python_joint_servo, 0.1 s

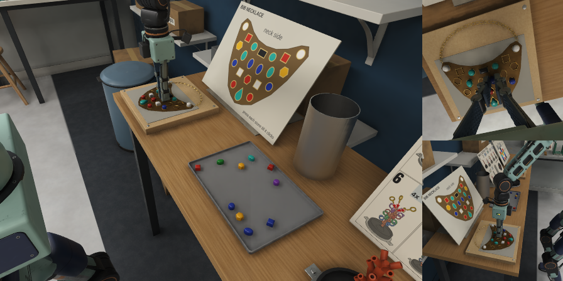R joints -47 49 -14 89 16 43 30, 475 333 53, 1 0 -100, -8 -100 -1, 11. Torso joints 400. Base. Camera 163 -380 489, 44 64 -63, 83 -56 2
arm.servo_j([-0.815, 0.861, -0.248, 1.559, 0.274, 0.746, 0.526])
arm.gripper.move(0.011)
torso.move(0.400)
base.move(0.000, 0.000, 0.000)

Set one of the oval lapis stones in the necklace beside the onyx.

arm.servo_j([-0.813, 0.868, -0.245, 1.559, 0.275, 0.739, 0.524])
arm.gripper.move(0.000)
